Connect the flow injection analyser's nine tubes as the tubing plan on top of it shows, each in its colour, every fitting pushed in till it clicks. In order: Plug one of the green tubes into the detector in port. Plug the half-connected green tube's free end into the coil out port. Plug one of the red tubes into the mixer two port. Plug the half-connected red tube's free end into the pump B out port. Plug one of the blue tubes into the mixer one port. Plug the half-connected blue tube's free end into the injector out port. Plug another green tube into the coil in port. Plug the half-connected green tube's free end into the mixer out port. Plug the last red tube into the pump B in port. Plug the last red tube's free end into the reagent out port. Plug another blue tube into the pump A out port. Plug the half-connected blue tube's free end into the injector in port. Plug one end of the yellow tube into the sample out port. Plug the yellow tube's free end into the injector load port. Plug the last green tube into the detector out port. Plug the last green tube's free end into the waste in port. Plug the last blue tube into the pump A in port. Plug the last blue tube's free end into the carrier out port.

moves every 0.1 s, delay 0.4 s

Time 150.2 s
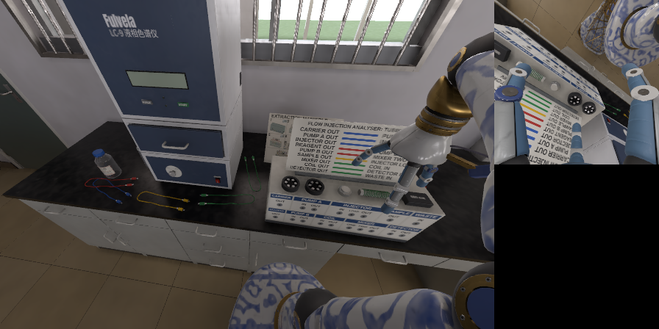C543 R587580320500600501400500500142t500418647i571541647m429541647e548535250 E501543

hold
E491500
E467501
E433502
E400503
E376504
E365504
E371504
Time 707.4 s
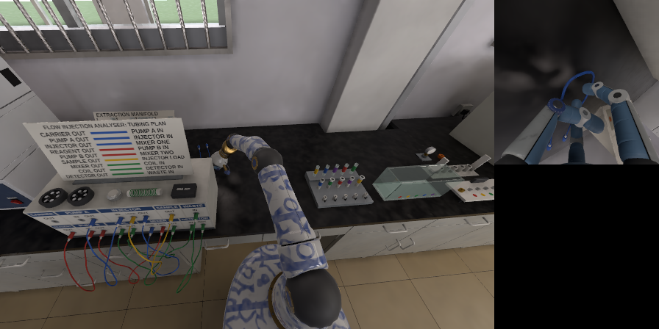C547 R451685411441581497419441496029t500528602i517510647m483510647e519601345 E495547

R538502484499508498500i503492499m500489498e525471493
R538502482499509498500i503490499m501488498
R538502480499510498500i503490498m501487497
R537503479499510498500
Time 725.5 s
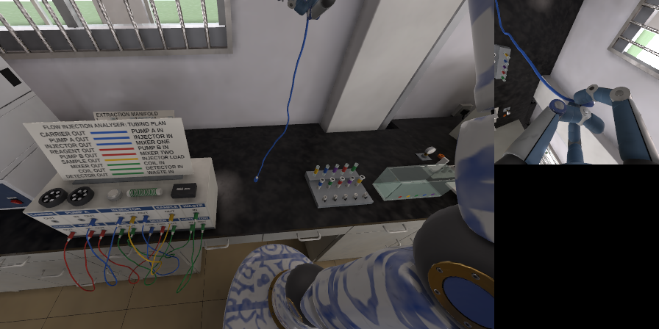C547 R531513360493562578495421562014t500529602i508500628m492500628e547534257 E495547

hold
hold
hold
hold
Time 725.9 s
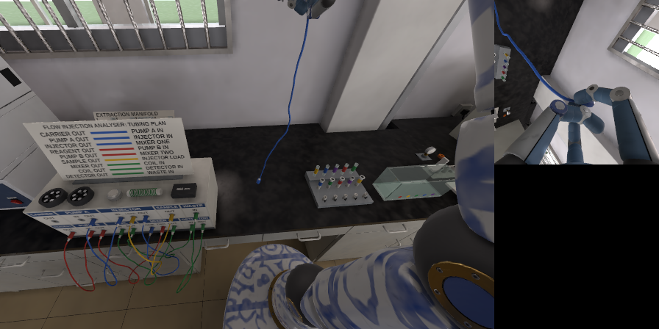C547 R531513360493562578495421562014t500529602i508500628m492500628e547534257 E495547

hold
hold
hold
hold
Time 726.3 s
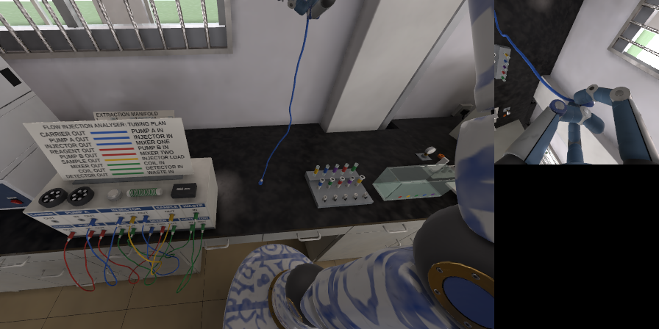C547 R531513360493562578495421562014t500529602i508500628m492500628e547534257 E495547

hold
hold
hold
hold
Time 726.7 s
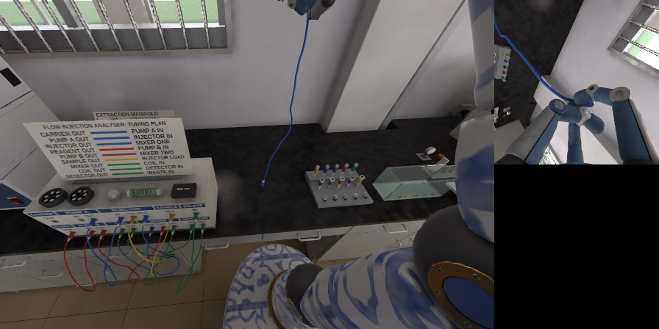C547 R531513360493562578495421562014t500529602i508500628m492500628e547534257 E495547

hold
hold
hold
hold
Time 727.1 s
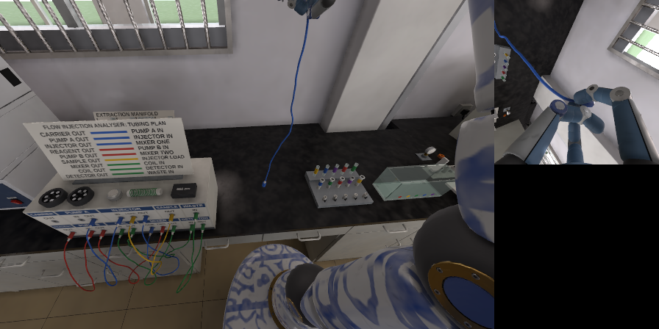C547 R531513360493562578495421562014t500529602i508500628m492500628e547534257 E495547

hold
hold
hold
hold
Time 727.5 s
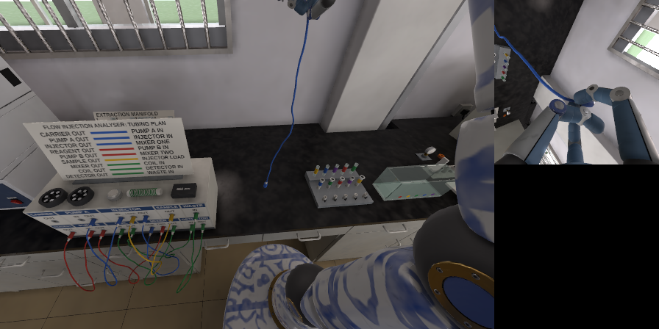C547 R531513360493562578495421562014t500529602i508500628m492500628e547534257 E495547

hold
hold
hold
hold
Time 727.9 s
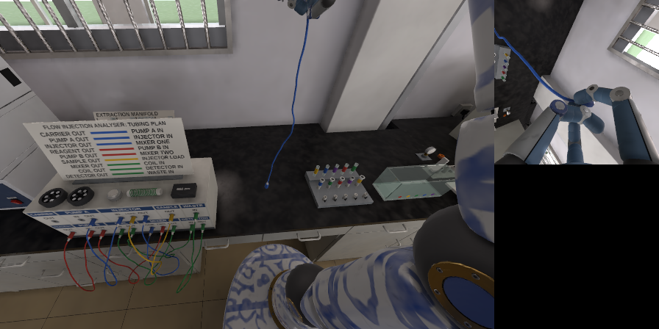C547 R531513360493562578495421562014t500529602i508500628m492500628e547534257 E495547

hold
hold
hold
hold
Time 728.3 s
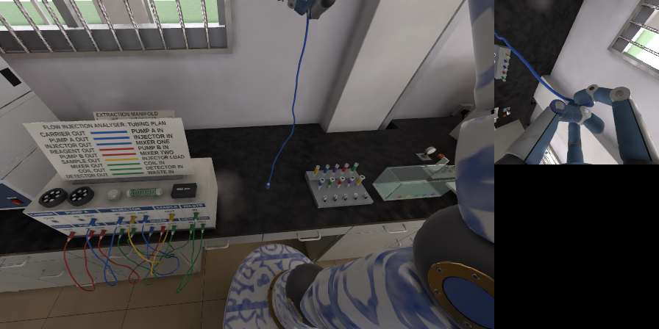C547 R531513360493562578495421562014t500529602i508500628m492500628e547534257 E495547

hold
hold
hold
hold
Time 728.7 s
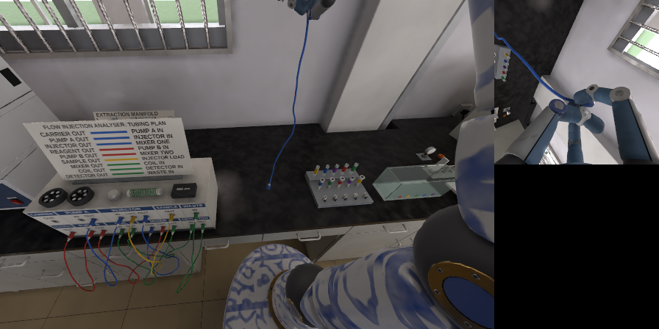C547 R531513360493562578495421562014t500529602i508500628m492500628e547534257 E495547

hold
hold
hold
hold
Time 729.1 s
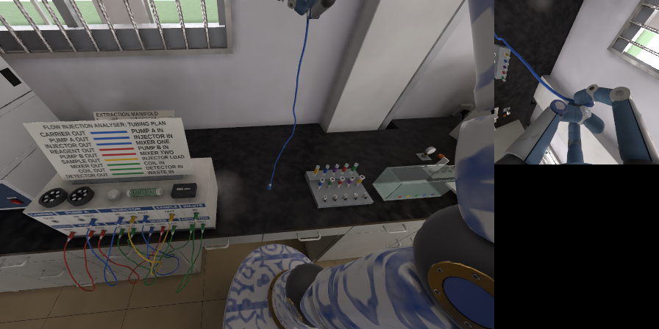C547 R531513360493562578495421562014t500529602i508500628m492500628e547534257 E495547

hold
hold
hold
hold
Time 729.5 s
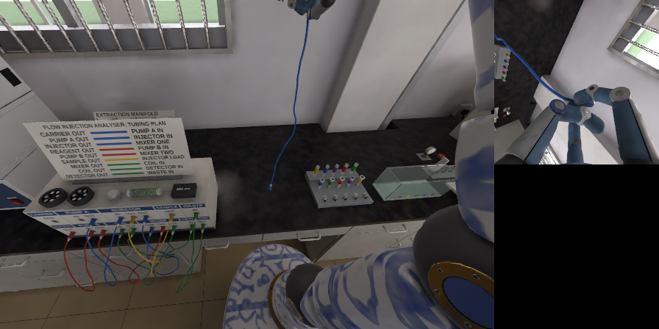C547 R531513360493562578495421562014t500529602i508500628m492500628e547534257 E495547

hold
hold
hold
hold
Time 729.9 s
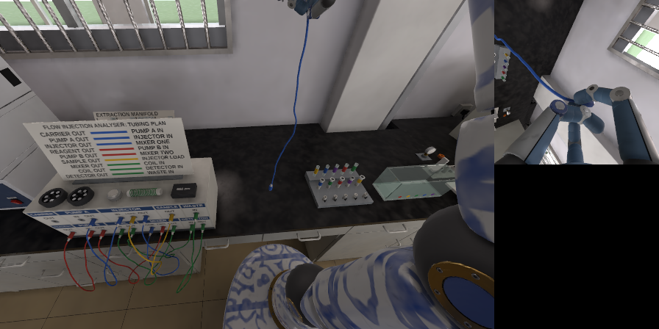C547 R531513360493562578495421562014t500529602i508500628m492500628e547534257 E495547

hold
hold
hold
hold
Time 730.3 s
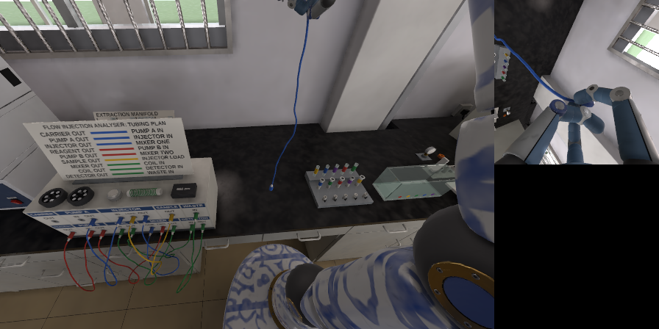C547 R531513360493562578495421562014t500529602i508500628m492500628e547534257 E495547

hold
hold
hold
hold
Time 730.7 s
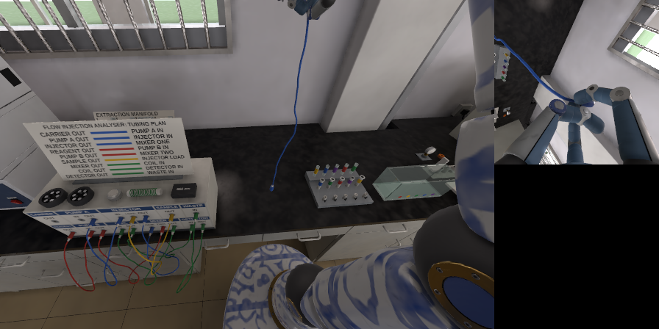C547 R531513360493562578495421562014t500529602i508500628m492500628e547534257 E495547

B498500500
B489500500
B474500500
B460500500
B450500499
B444500499
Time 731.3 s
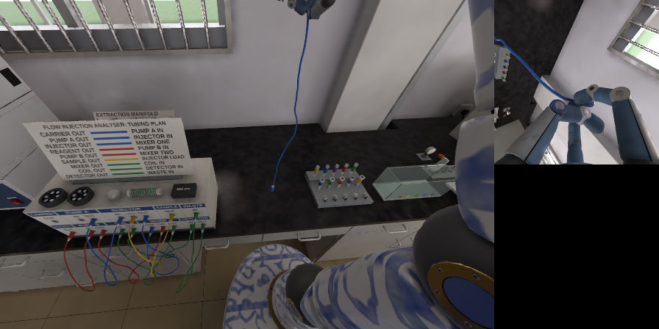C547 R531513360493562578495421562014t500529602i508500628m492500628e547534257 E495547

B442500500
B445500500
B453500499
B462500499
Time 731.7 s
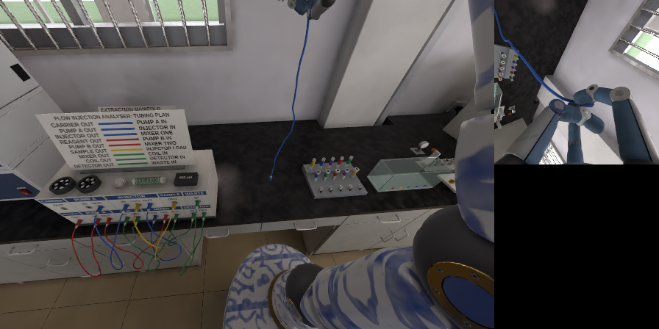C547 R531513360493562578495421562014t500529602i508500628m492500628e547534257 E495547

B477500500
hold
B499502500
B501504500
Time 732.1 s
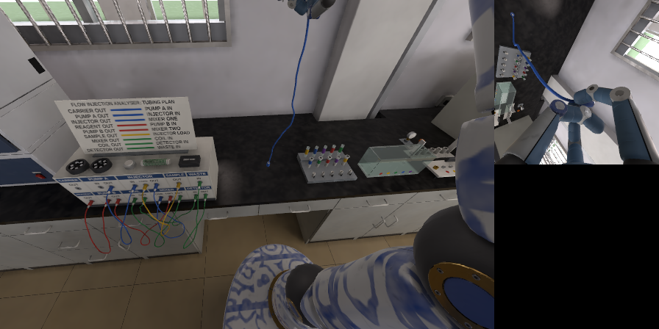C547 R531512360493562578495421562014t500529602i508500628m492500628e546534258 E495547

B501507500
B500509500
B500512500
B501514500
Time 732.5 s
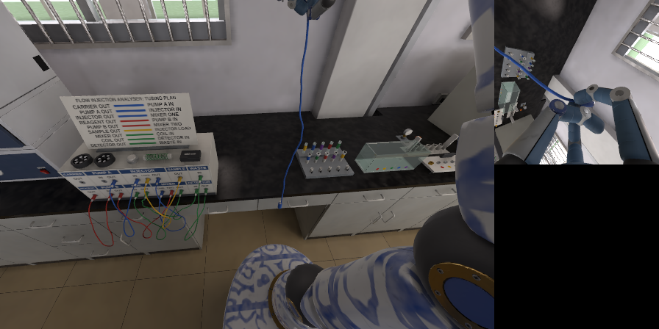C547 R531512360493562578495421561014t500529602i508500628m492500628e546534258 E495547

B501516500
B501518500
B500521500
B500523500
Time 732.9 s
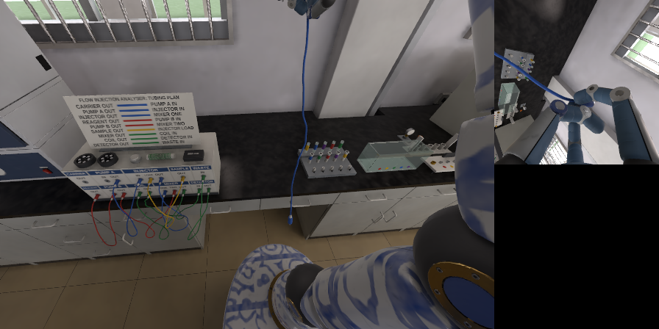C547 R531513360493562578495421562014t500529602i508500628m492500628e546534257 E495547

B500525500
B501527500
B501531500
B501532500
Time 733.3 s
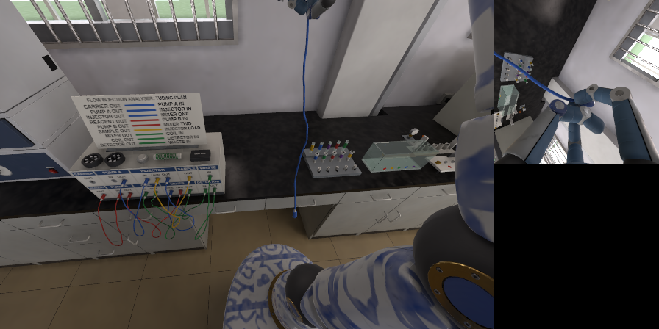C547 R531513360493562578495421562014t500529602i508500628m492500628e546534257 E495547

B500533500
B500536500
B501538500
B501539500
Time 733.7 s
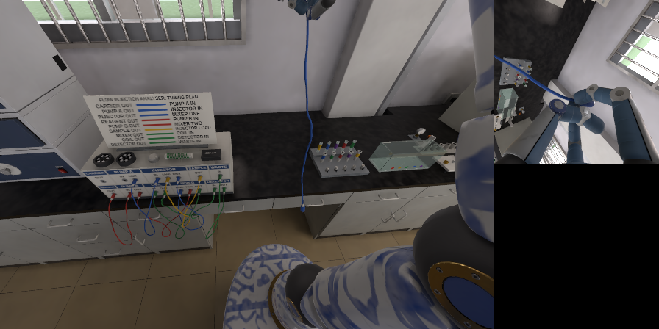C547 R531513360493562578495421562014t500529602i508500628m492500628e544534257 E495547

B500541500
B500543500
B501544501
B501546501
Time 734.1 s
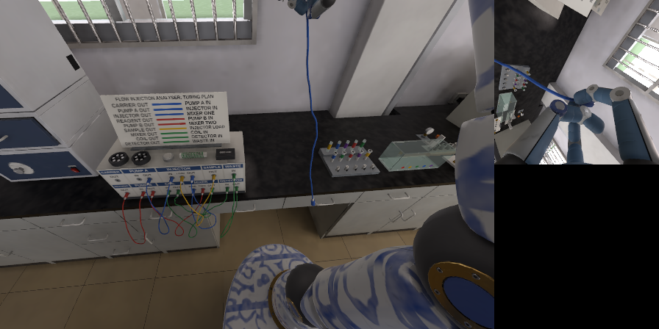C547 R531513360493562578495421562014t500529602i508500628m492500628e544534258 E495547

B501548500
B501549500
B501551500
B501550500
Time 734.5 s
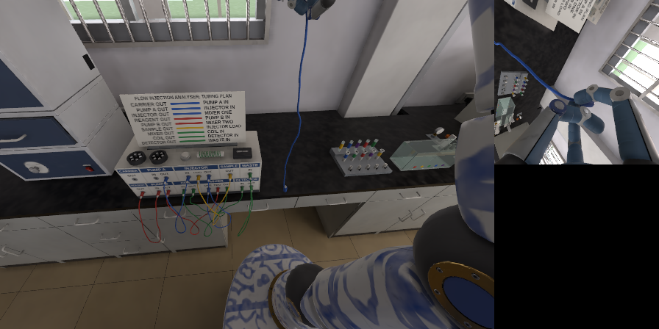C547 R531512360493562578495421562014t500529602i508500628m492500628e544534258 E495547

B501553500
B500553500
B500555500
B501554500
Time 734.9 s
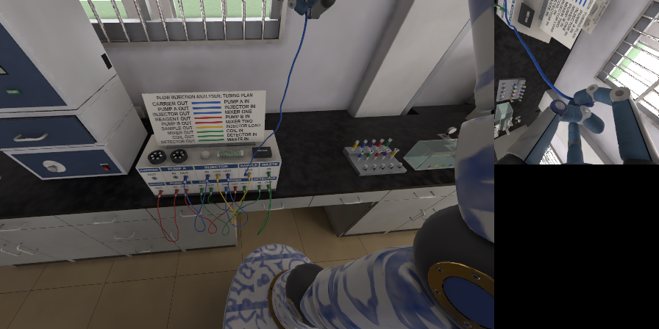C547 R531513360493562578495421562014t500529602i508500628m492500628e547534257 E495547

B501556500
B501556500
B501556500
B501556500
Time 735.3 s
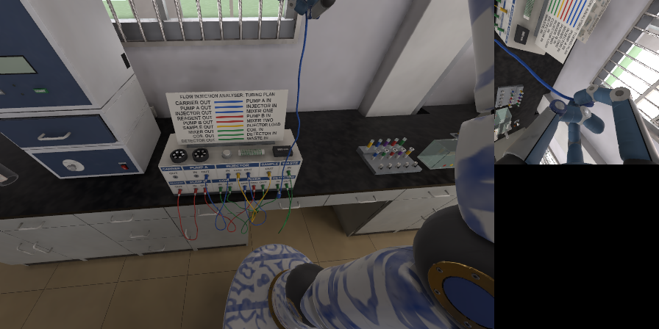C547 R531513360493562578495421562014t500529602i508500628m492500628e547534258 E495547

B501557500
B501558500
B501557501
B501557500
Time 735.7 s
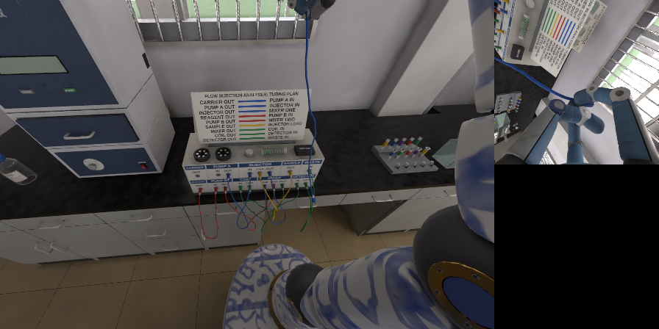C547 R531513360493562578495421562014t500529602i508500628m492500628e547534258 E495547

B501558500
B501556500
B501556500
B501556500
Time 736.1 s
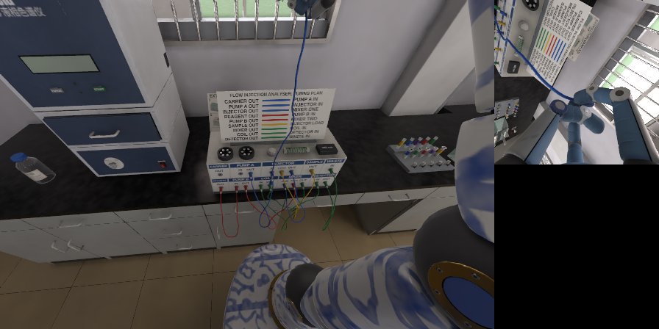C547 R531513360493562578495421562014t500529602i508500628m492500628e547534257 E495547

B501555500
B501555500
B500553500
B500554500
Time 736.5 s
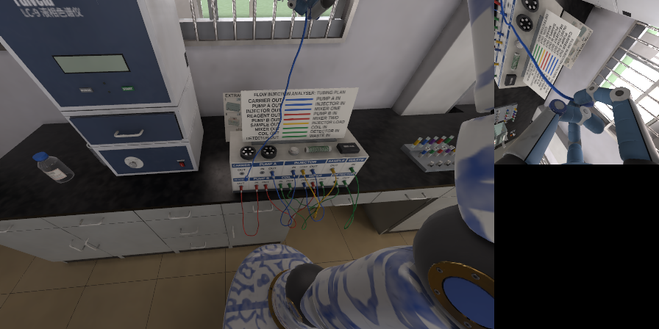C547 R531513360493562578495421562014t500529602i508500628m492500628e543534257 E495547

B501552501
B501551500
B501550500
B501548500
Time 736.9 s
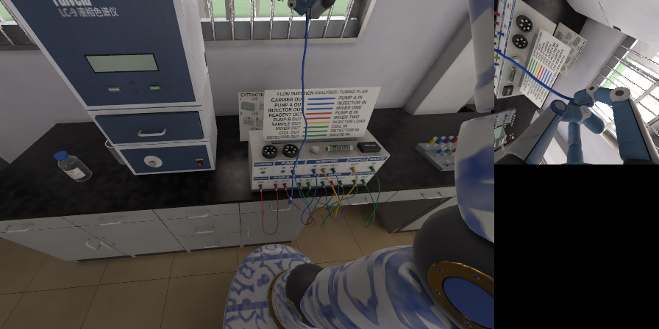C547 R531513360493562578495421562014t500529602i508500628m492500628e546534257 E495547

B501547500
B501545500
B500544500
B500543500
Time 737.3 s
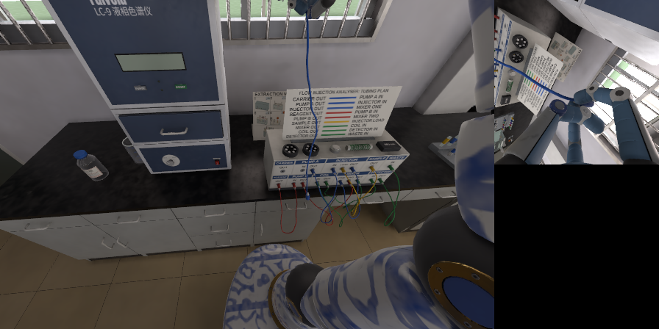C547 R531513360493562578495421562014t500529602i508500628m492500628e547534257 E495547

B501540500
B501539500
B500537501
B500536500
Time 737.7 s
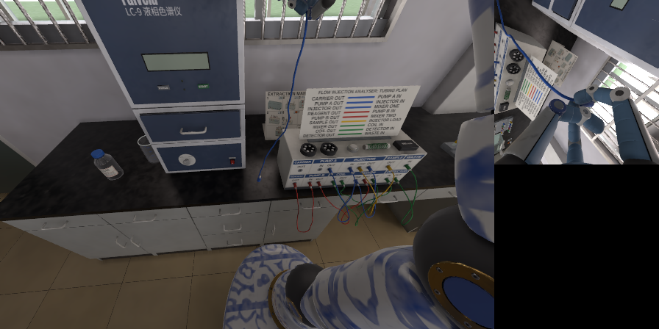C547 R531513360493562578495421562014t500529602i508500628m492500628e547534257 E495547

B501533500
B501531500
B501529500
B500527500
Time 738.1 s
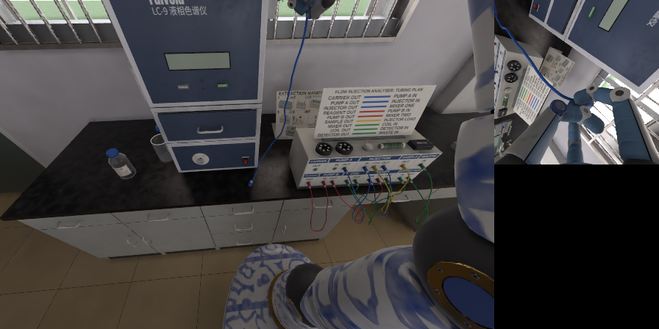C547 R531513360493562578495421562014t500529602i508500628m492500628e545534257 E495547

B500526500
B500523500
B501520500
B500518500
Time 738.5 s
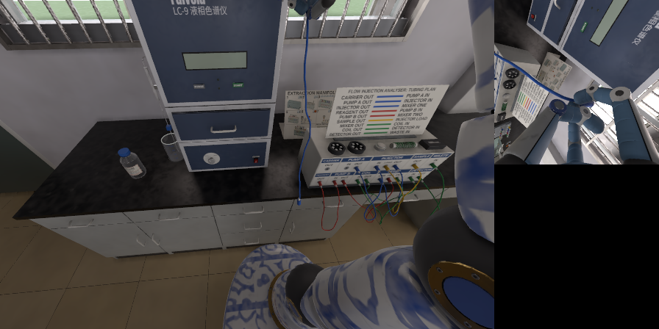C547 R531513360493562578495421562014t500529602i508500628m492500628e547534257 E495547

B500516500
B500513500
B500511500
B500508500
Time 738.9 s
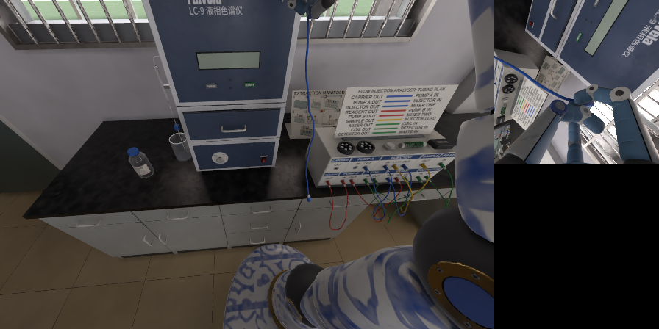C547 R531513360493562578495421562014t500529602i508500628m492500628e546534257 E495547

B500506500
hold
B500501500
hold
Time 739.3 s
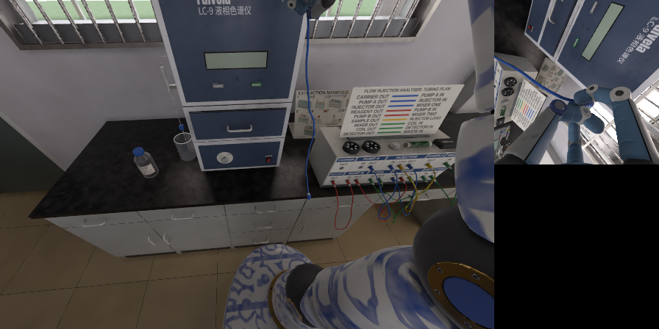C547 R531513360493562578495421562014t500529602i508500628m492500628e547534257 E495547

hold
hold
hold
hold
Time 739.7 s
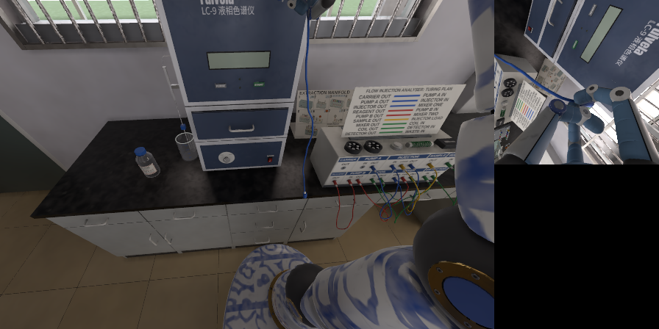C547 R531513360493562578495421562014t500529602i508500628m492500628e547534257 E495547

hold
hold
hold
hold
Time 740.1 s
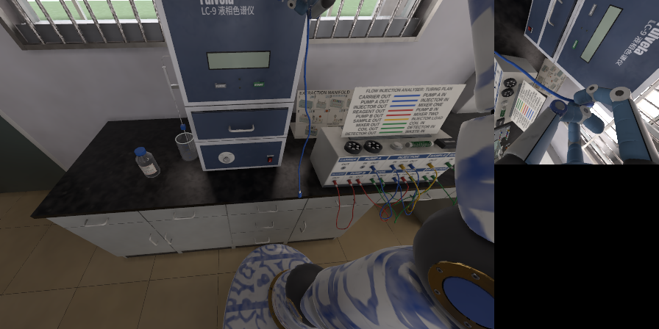C547 R531513360493562578495421562014t500529602i508500628m492500628e546534257 E495547

hold
hold
hold
hold
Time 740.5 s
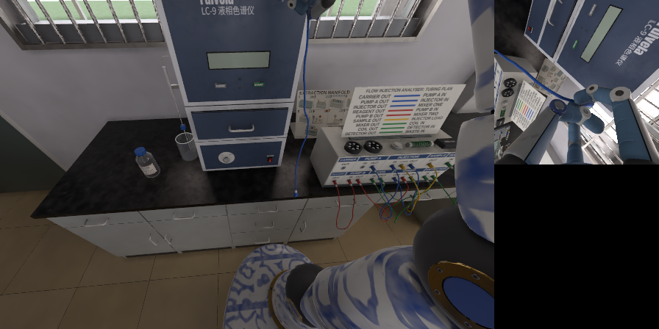C547 R531513360493562578495421562014t500529602i508500628m492500628e547534257 E495547

hold
hold
hold
hold
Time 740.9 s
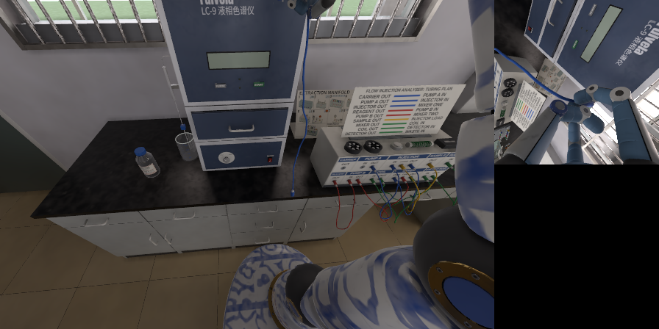C547 R531513360493562578495421562014t500529602i508500628m492500628e546534257 E495547

hold
hold
hold
hold
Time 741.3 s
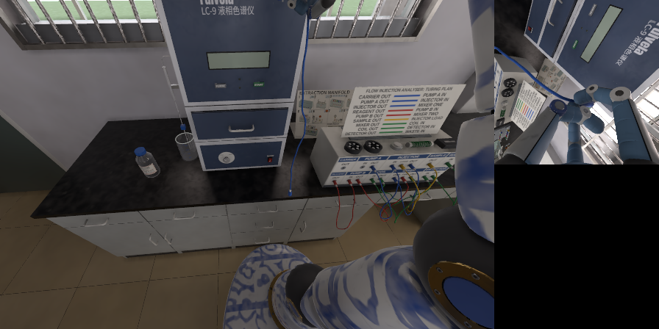C547 R531513360493562578495421562014t500529602i508500628m492500628e546534257 E495547

hold
hold
hold
hold
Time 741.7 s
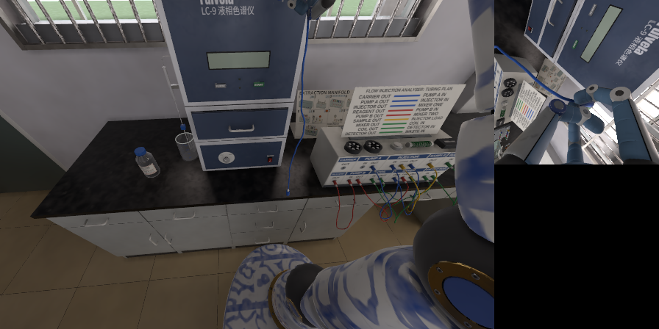C547 R531513360493562578495421562014t500529602i508500628m492500628e547534257 E495547

hold
hold
hold
hold
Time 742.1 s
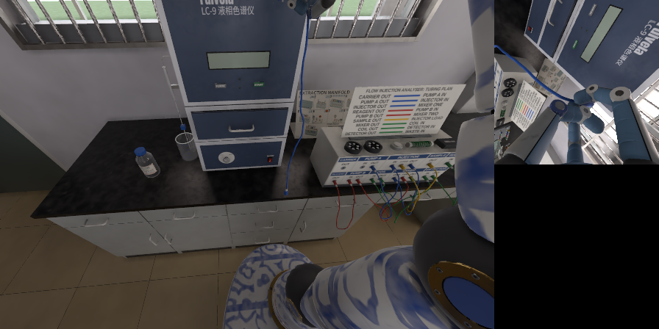C547 R531513360493562578495421562014t500529602i508500628m492500628e547534257 E495547

hold
hold
hold
hold
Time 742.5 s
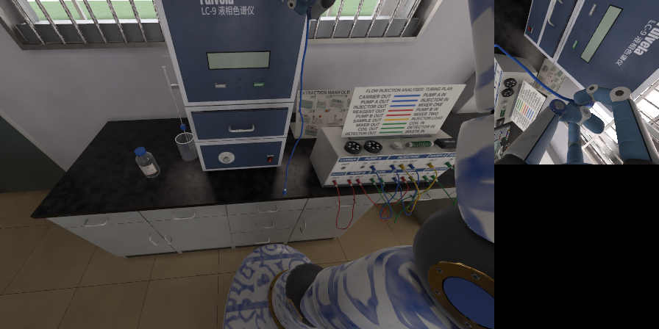C547 R531513360493562578495421562014t500529602i508500628m492500628e547534257 E495547

hold
hold
hold
hold
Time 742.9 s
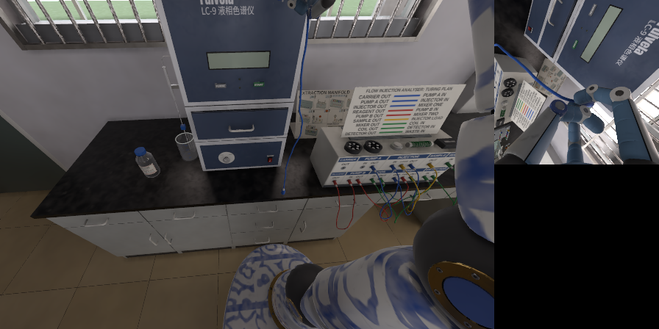C547 R531513360493562578495421562014t500529602i508500628m492500628e547534257 E495547

hold
hold
hold
hold
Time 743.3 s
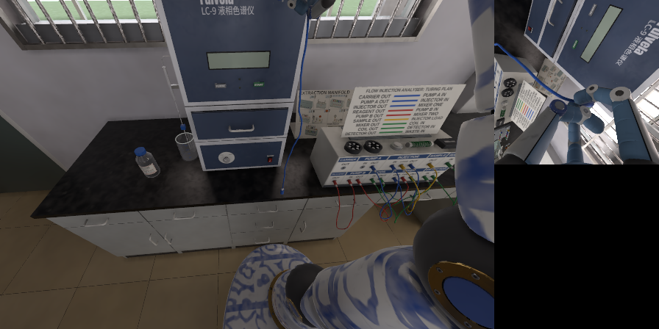C547 R531513360493562578495421562014t500529602i508500628m492500628e547534257 E495547

hold
hold
hold
hold
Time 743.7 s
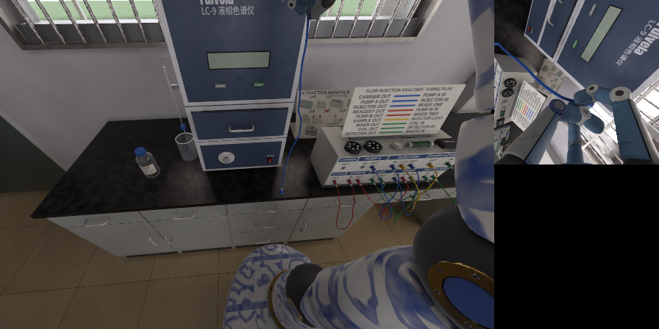C547 R531513360493562578495421562014t500529602i508500628m492500628e547534257 E495547

hold
hold
hold
hold
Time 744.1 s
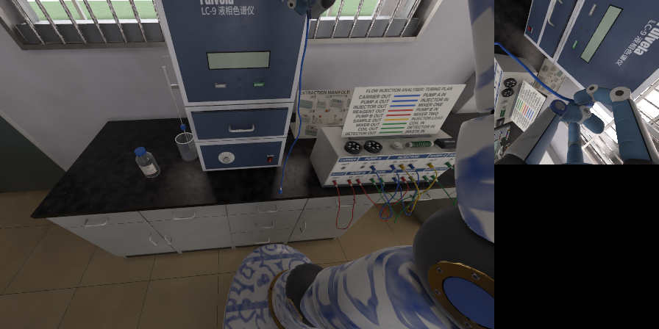C547 R531513360493562578495421562014t500529602i508500628m492500628e547534257 E495547

hold
hold
hold
hold
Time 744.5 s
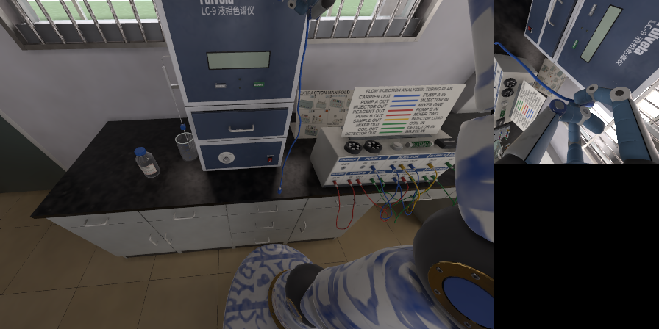C547 R531513360493562578495421562014t500529602i508500628m492500628e547534257 E495547

hold
hold
hold
hold
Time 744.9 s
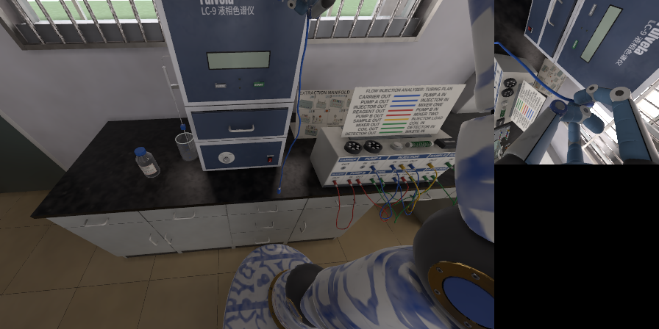C547 R531513360493562578495421562014t500529602i508500628m492500628e547534257 E495547

hold
hold
hold
hold
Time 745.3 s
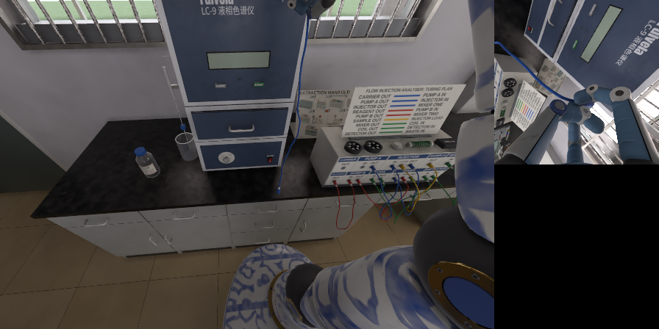C547 R531513360493562578495421562014t500529602i508500628m492500628e547534257 E495547

hold
hold
hold
R505505511500502500500
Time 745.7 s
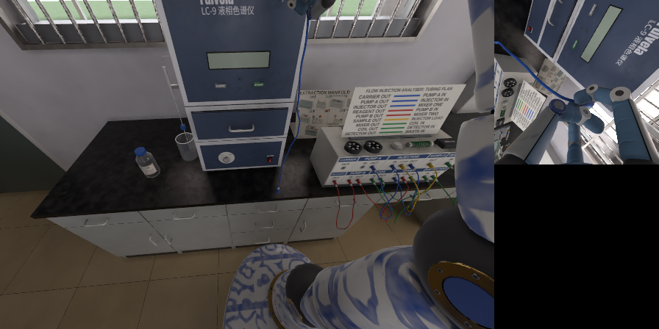C547 R531513360493562578495421562014t500529602i508500628m492500628e547534257 E495547

R510511522499504500500
R514516531499505500500
R516518535499506500500
R518519536499507500500
R517519536499507499500
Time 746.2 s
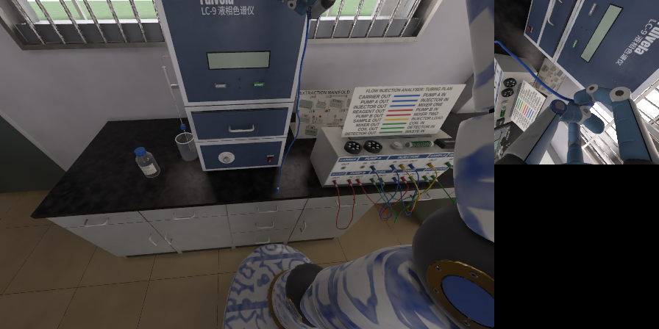C547 R531513361494562578495421562014t500529602i508500628m492500628e546534258 E495547

R517520535500507499500
R517519533500508500500
R516518529501508500500
R514518525501507499500
